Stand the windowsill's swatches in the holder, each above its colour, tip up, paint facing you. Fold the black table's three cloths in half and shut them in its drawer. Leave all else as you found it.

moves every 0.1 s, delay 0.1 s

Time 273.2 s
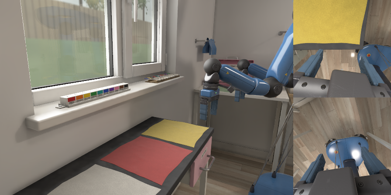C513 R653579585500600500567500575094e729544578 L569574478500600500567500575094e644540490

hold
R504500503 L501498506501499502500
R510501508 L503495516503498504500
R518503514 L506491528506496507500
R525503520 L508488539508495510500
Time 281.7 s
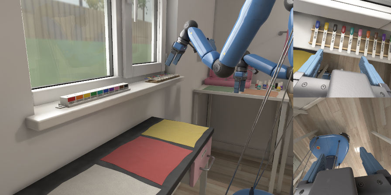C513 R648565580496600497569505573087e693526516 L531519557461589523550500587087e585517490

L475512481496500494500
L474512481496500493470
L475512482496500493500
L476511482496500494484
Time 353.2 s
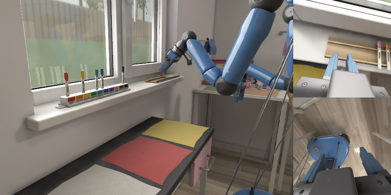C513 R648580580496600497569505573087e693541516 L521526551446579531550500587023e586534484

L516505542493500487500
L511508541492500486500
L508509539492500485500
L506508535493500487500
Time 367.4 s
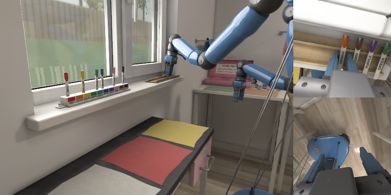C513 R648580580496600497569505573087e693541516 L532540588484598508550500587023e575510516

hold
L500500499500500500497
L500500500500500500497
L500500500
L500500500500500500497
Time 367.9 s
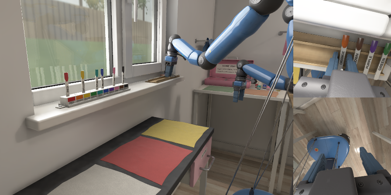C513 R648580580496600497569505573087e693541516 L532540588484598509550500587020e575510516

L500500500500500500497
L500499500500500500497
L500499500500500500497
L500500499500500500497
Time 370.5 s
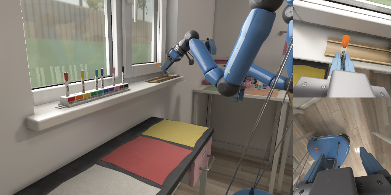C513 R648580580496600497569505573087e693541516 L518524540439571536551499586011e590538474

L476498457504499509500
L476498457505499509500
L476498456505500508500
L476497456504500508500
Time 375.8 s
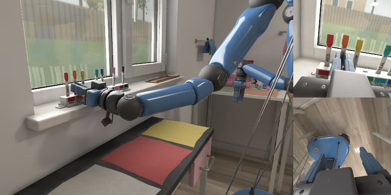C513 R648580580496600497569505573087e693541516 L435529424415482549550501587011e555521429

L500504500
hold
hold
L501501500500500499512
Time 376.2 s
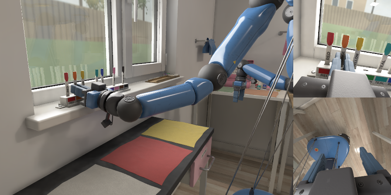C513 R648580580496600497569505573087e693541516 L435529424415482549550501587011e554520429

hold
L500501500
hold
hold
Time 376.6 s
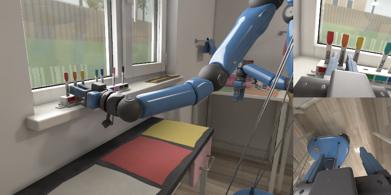C513 R648580580496600497569505573087e693541516 L435530424415483549550500587023e554521429

hold
hold
hold
hold
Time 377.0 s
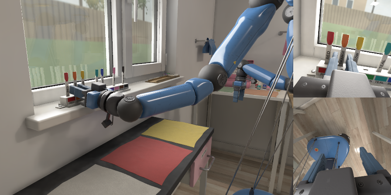C513 R648579580496600497569505573087e693541516 L435530424415483549550500587023e554521429

L500499500
hold
hold
hold
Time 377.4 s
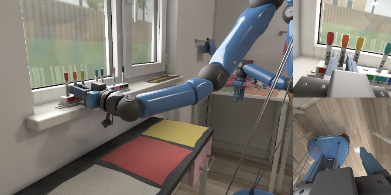C513 R648579580496600497569505573087e693541516 L435529424415483549550501587023e554521429

hold
L507498496
L514495492500500499500
L519493491499500497500
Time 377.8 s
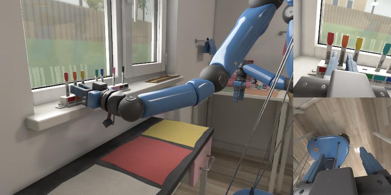C513 R648580580496600497569505573087e693541516 L437529422415483549550500587023e558523429

L522493494499500497500
L522495506498500496500
L520498521497500495500
L520500533496500494500
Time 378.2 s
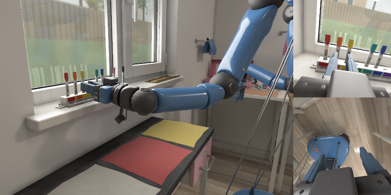C513 R648579579496600497569505573087e693541516 L447527425414491550550500587023e568530434

L522500539496500492500
L524499543495500492500
L525499544495500492500
L525499544495500492500
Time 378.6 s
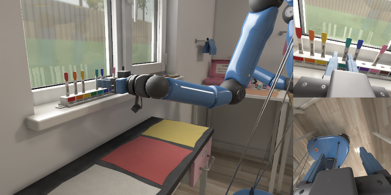C513 R648580580496600497569505573087e693541516 L457527443413506549549500587023e581537444

L525500544495501492500
L525500544496501491500
L525500544496500491500
L525500543495500492500
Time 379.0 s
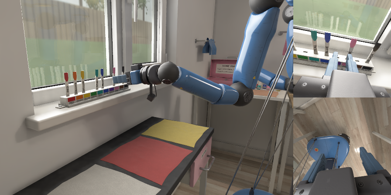C513 R648580580496600497569505573087e693541516 L468527463415521548549499587023e592540451

L526500543495501492500
L526500543495501491500
L526500544495500491500
L526500544495500492500
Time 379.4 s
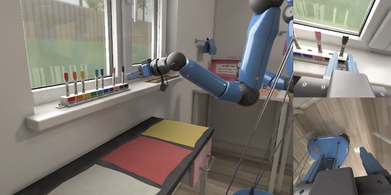C513 R648579580496600497569505573087e693541516 L480527482419535546549500587023e599541454

L525500543495501492500
L526500543495501491500
L526500543495500491500
L526500543495500491500
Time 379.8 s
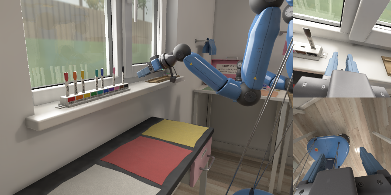C513 R648580580496600497569505573087e693541516 L491527502424549543549500587023e600541456

L526500544495501491500
L526499544495501491500
L526499543495500491500
L526500543496500491500
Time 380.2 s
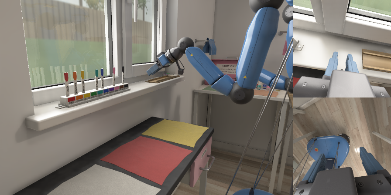C513 R648580580496600497569505573087e693541516 L503527521432562538549500587023e594540463

L526500543496501491500
L526499543495501491500
L527499543495500491500
L527499543495500491500
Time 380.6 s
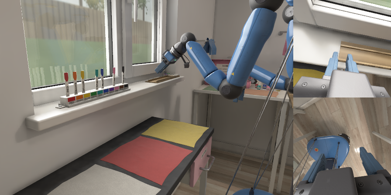C513 R648579580496600497569505573087e693541516 L515526540441573533549500587023e588537476

L526499543495501491500
L526499543495501491500
L526500543495500491500
L522503545494500490500
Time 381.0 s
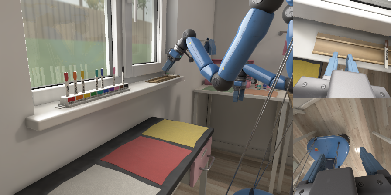C513 R648580580496600497569505573087e693541516 L526526560451583527549500587023e585531492

L517506546494501488500
L514508547493501487500
L513508546493500487500
L512507541494500489500
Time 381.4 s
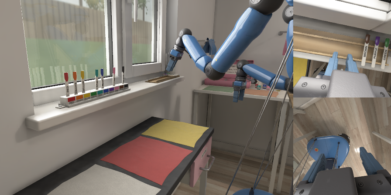C513 R648580580496600497569505573087e693541516 L533530581468593517549501587023e581518510

L510506535495500490500
L507506527496500492500
L504507519498501494500
L502509511499501496500
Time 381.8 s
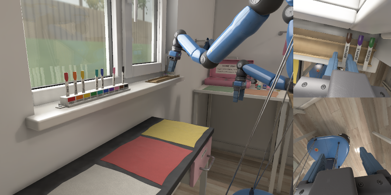C513 R648580580496600497569505573087e693541516 L537533593480597510549501587023e578507520

L500510505499500497500
L499510502499500498500
L498510501500500498500
L499510500500500498500
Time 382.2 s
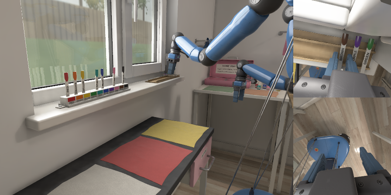C513 R648580580496600497569505573087e693541516 L536537595484598509549500587023e577506520

L499509500499500498500
L499506500
hold
hold
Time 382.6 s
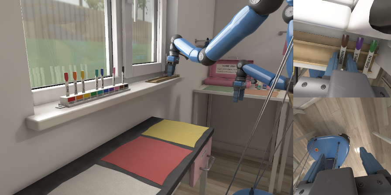C513 R648580580496600497569505573087e693541516 L536540595485599508549500587023e576505520

hold
L500499500500500500497
L500500500500500500497
hold
L500500499500500500497
L500499499500500500497
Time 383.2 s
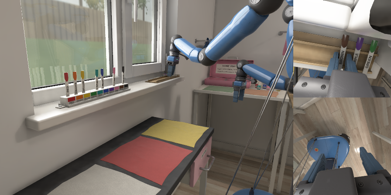C513 R648580580496600497569505573087e693541516 L536540595485599508549500587018e576505520

L500499500500500500497
L500500500500500500497
L500500500500500500497
L500500500500500500497
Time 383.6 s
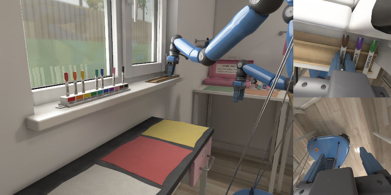C513 R648580580496600497569505573087e693541516 L536540595486599508549500587012e576505520

L500499500500500500497
hold
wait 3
L501492499501500502500
L502484498503500504500
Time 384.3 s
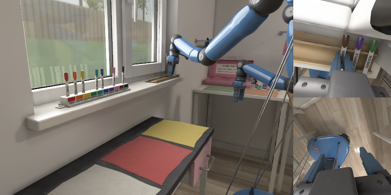C513 R648580580496600497569505573087e693541516 L536540595485599508549500587011e577506520

L503482494504500506500
L503484489504501507500
L503486483505501510500
L503486477507500513500
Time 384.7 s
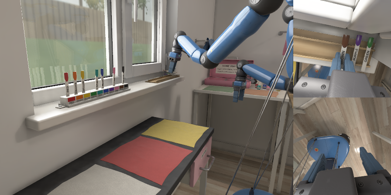C513 R648580580496600497569505573087e693541516 L537532591475596515550500587011e581513516

L503486472508499514500
L501486468508500515500
L492490462507500513500
L483494457506500510500
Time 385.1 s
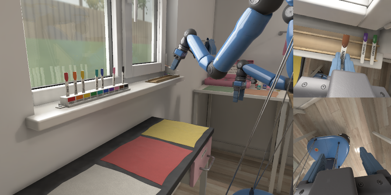C513 R648580580496600497569505573087e693541516 L538526578456586526550500586011e587526502

L476497455505500509500
L474499455504500508500
L474499455504499508500
L475498456504499508500
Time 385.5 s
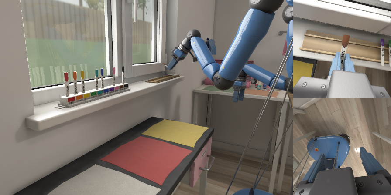C513 R648580580496600497569505573087e693541516 L527525558445577532550499586011e589534485

L476498456504500508500
L475498455504500508500
L475498455505500508500
L475497455505500509500
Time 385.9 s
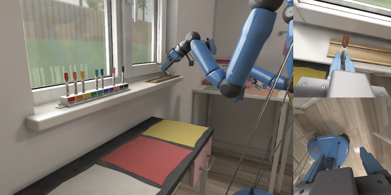C513 R648580580496600497569505573087e693541516 L516524538436567537550500586011e593539470

L475497455504499509500
L475498455504499508500
L476498455505500508500
L476497455505500508500
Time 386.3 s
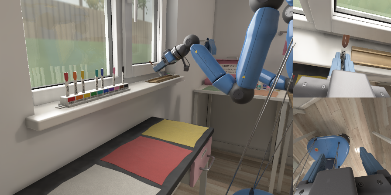C513 R648580580496600497569505573087e693541516 L505523518428556542550500587011e600541458

L475498455504499508500
L475498456504499509500
L476497458506500510500
L476497462507500511500
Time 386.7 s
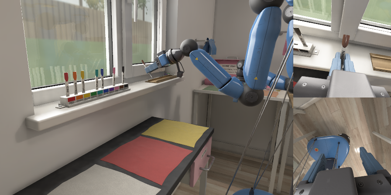C513 R648579580496600497569505573087e693541516 L495522498422543545550500586011e605542455

L475497466507500514500
L476497470508500515500
L477497471509499515500
L477497471509499516500
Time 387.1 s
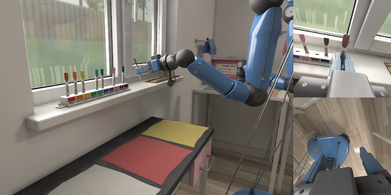C513 R648579580496600497569505573087e693541516 L484521483416520550551500586011e606542454

L478497473509500515500
L480497477508500513500
L482499486506500511500
L483501495504500508500
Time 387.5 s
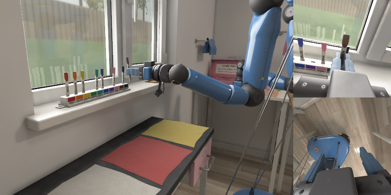C513 R648579580496600497569505573087e693541516 L474520472414495550550500586011e601541454

L483503503503499506500
L483505508503499505500
L485504509502500504500
L489503507502500502500
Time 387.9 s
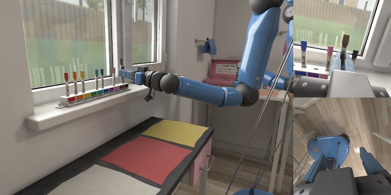C513 R648580580496600497569505573087e693541516 L466521474414485549550500587011e595541453

L494501504501500501500
hold
hold
L501500500
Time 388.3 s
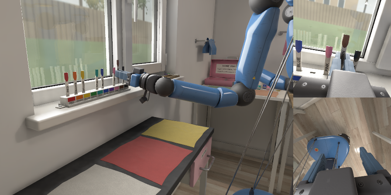C513 R648580580496600497569505573087e693541516 L464522475414483549550500587011e594541453

L501501499
L502501499
L501502499
L501503500
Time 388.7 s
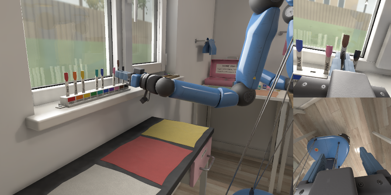C513 R648580580496600497569505573087e693541516 L465522475414483549550500587011e594541453

L500503500
L500503500
L500502500
L500503500
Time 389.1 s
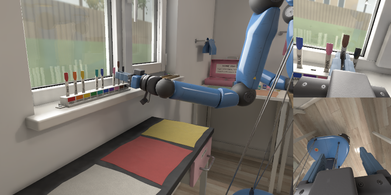C513 R648580580496600497569505573087e693541516 L465524475414483549550500587011e594541453

L500504500
L501504500
L501505500
L500505500
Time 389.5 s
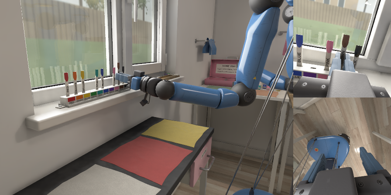C513 R648580580496600497569505573087e693541516 L465525475415483549550500587011e594541453

L500505500
L500504500
L500504500
L500505500
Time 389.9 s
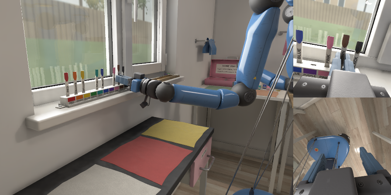C513 R648580580496600497569505573087e693541516 L465528475414483549550500587011e594541453

L500505500
L501504500
L501502500
hold
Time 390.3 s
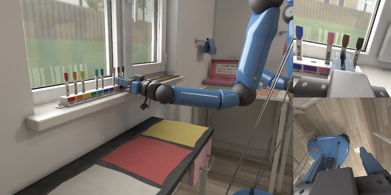C513 R648580580496600497569505573087e693541516 L465530475414483549550500587011e595541453

hold
L500501499500500500512
hold
hold
hold
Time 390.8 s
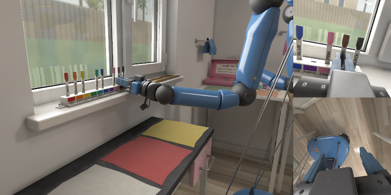C513 R648580580496600497569505573087e693541516 L465530475415482549550500587012e594541453

L500500500
hold
hold
hold
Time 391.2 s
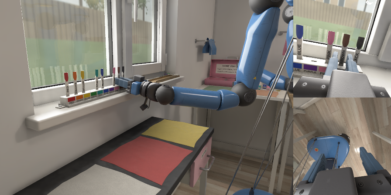C513 R648579580496600497569505573087e693541516 L465530475414483549550500587023e595541453

L507497496499500499500
L513495492499500498500
L519494491499500498500
L522493494498500497500
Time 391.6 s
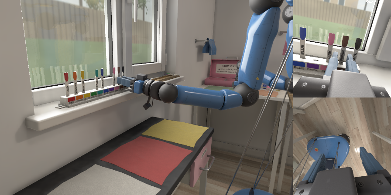C513 R648580580496600497569505573087e693541516 L470528472414486549550500587023e600541453

L521495508497500495500
L520498523496501492500
L521500535494501490500
L523500541493500489500
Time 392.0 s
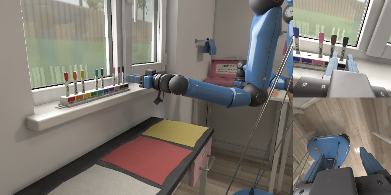C513 R648579580496600497569505573087e693541516 L479527481414499550550500586023e609542454

L524500543493500488500
L525500543493500488500
L525500543493500488500
L525500543493500488500
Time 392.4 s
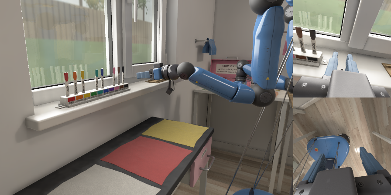C513 R648579580496600497569505573087e693541516 L490527500415520549550500587023e613541453

L525500543493500488500
L525500543493500487500
L525500543493500487500
L525500543493500488500
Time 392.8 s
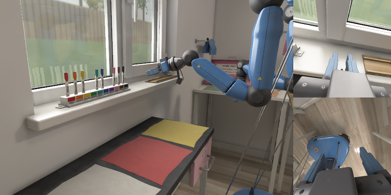C513 R648579580496600497569505573087e693541516 L502527520421541545550500587023e607542454

L526500543493500488500
L526500543493500487500
L526500544493501487500
L527499544493501487500
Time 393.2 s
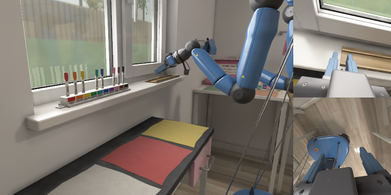C513 R648579580496600497569505573087e693541516 L513527539430559540550500587023e596540467

L527499543493500487500
L527499543493500488500
L527499543493501488500
L527499543493501487500
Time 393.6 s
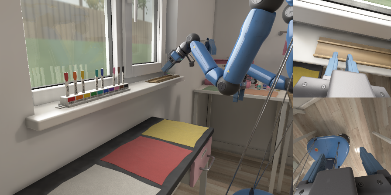C513 R648580580496600497569505573087e693541516 L525527558443575533550500587023e589534486

L524500541493500488500
L520501539494500489500
L516504538494500489500
L511506536494501489500
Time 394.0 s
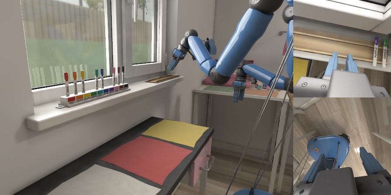C513 R648580580496600497569505573087e693541516 L534527576457587524549500587023e585524504

L509507536495501489500
L509507536495500489500
L509506535495500490500
L508506533495500491500
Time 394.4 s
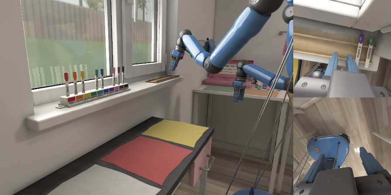C513 R648580580496600497569505573087e693541516 L538531592472595516549500587023e581512517

L507507527496501492500
L505507519497501494500
L502508511498500496500
L499509505499500497500
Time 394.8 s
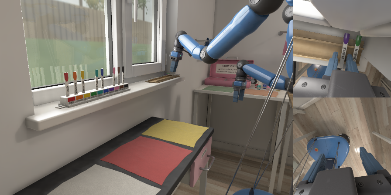C513 R648580580496600497569505573087e693541516 L541534602481598510550501587023e579502525

L498510501500500498500
L498511501500500498500
L499511501499500498500
L499509501
